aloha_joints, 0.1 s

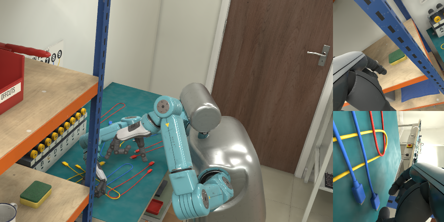R joints 91 18 -69 80 110 -64 -109, 587 64 803, 40 55 -73, -81 59 0, 16, tips 17 25 106, 17 69 108, 6 43 74. L joints 149 55 -66 99 95 -115 45, 475 299 1151, 0 0 -100, -100 0 0, 72, tips 15 12 123, 16 -105 124, 6 -44 74. Torso joints 104. Base. Camera 555 1476 1938, -14 -88 -46, -99 8 14
[2.599, 0.958, -1.151, 1.720, 1.663, -2.009, 0.787, 0.75, 0.015, 0.012, 0.123, 0.016, -0.105, 0.124, 0.006, -0.044, 0.074, 1.589, 0.316, -1.199, 1.389, 1.914, -1.112, -1.903, 0.16, 0.017, 0.025, 0.106, 0.017, 0.069, 0.108, 0.006, 0.043, 0.074, 0.104, 0.000, 0.000, 0.000]

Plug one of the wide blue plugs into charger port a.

[2.599, 0.958, -1.151, 1.720, 1.663, -2.009, 0.787, 0.75, 0.015, 0.012, 0.123, 0.016, -0.106, 0.124, 0.006, -0.044, 0.074, 1.578, 0.319, -1.203, 1.393, 1.904, -1.098, -1.901, 0.16, 0.017, 0.025, 0.106, 0.017, 0.069, 0.108, 0.006, 0.043, 0.074, 0.105, 0.000, 0.000, 0.000]
